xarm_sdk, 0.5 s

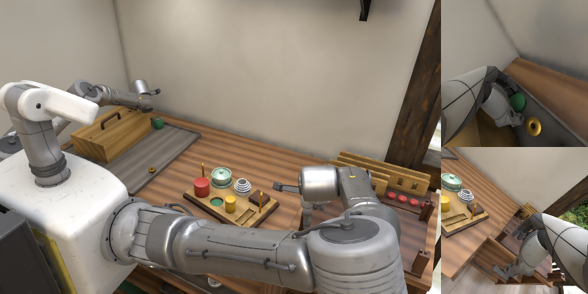R 446 -442 176, 0 0 -100, 100 9 0, 70, tips 12 8 134, 25 94 136, 6 94 135, -11 94 131. L 833 516 22, 6 0 -100, -32 -95 -2, 54, tips 13 -16 134, 26 -86 135, 7 -86 135, -11 -43 71. Base. Camera -247 -572 866, 71 41 -57, 49 -87 -2
right.set_servo_cartesian([446.1, -442.0, 176.3, 179.8, 0.0, 95.4])
right.set_gripper_position(571)
right.move_thumb(11.6, 7.9, 133.9)
right.move_index(24.7, 94.1, 135.7)
right.move_middle(6.4, 93.5, 135.3)
right.move_ring(-11.3, 94.2, 131.3)
left.set_servo_cartesian([833.3, 515.8, 22.4, -178.7, -3.0, -18.9])
left.set_gripper_position(441)
left.move_thumb(12.9, -15.7, 134.2)
left.move_index(25.8, -85.8, 135.1)
left.move_middle(7.0, -85.7, 135.3)
left.move_ring(-10.6, -43.0, 71.4)
base.move(0.0, 0.0, 0.0)

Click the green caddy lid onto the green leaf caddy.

right.set_servo_cartesian([446.4, -441.9, 176.1, 179.9, 0.0, 95.4])
right.set_gripper_position(573)
right.move_thumb(11.4, 7.4, 133.8)
right.move_middle(6.5, 93.4, 135.3)
right.move_ring(-11.3, 94.4, 131.3)
left.set_servo_cartesian([833.4, 516.1, 20.6, -178.7, -3.0, -18.9])
left.set_gripper_position(363)
left.move_thumb(13.8, -20.0, 134.1)
left.move_index(25.8, -80.8, 135.1)
left.move_middle(7.0, -80.4, 135.3)
left.move_ring(-10.6, -43.0, 71.1)
base.move(-0.2, 0.1, 0.0)
